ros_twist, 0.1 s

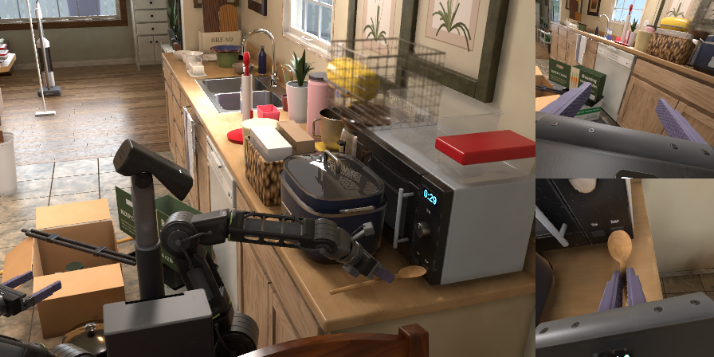R 72 -611 973, 11 -76 -64, -99 -14 0, 10. L 464 287 869, 69 -72 -7, -71 -70 5, 110. Camera -1059 48 1804, 88 -26 -40, -28 -96 0

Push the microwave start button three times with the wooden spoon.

right_twist: {linear: {x: 0.000, y: -0.004, z: -0.002}, angular: {x: 0.00, y: 0.00, z: 0.00}}
right_gripper: {position: 0.000}
left_twist: {linear: {x: -0.001, y: 0.007, z: -0.001}, angular: {x: 0.00, y: 0.00, z: 0.00}}
left_gripper: {position: 0.110}
